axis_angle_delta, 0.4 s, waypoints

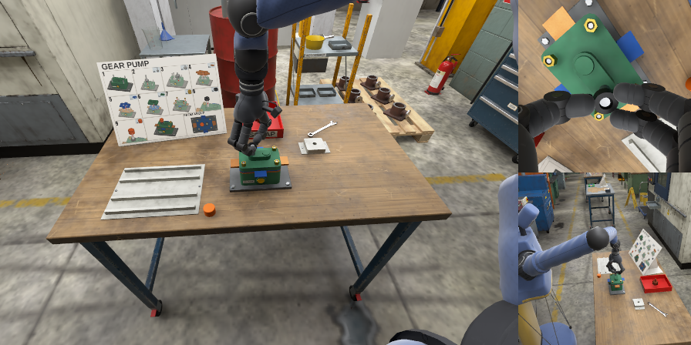R 693 -121 134, 0 1 -100, -66 75 1, 16, tips 0 -21 158, 15 18 160, -15 17 160. Base. Head -12 45. Camera 136 -22 586, 69 -15 -71, -21 -98 0

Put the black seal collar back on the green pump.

position: 0.0 0.0 -0.6; rotation: -0.75 -0.09 0.65 0.7; gripper: 0.1; thumb: 0.0 0.2 0.0; index: 0.0 -0.4 -0.2; middle: 0.0 -0.2 -0.1
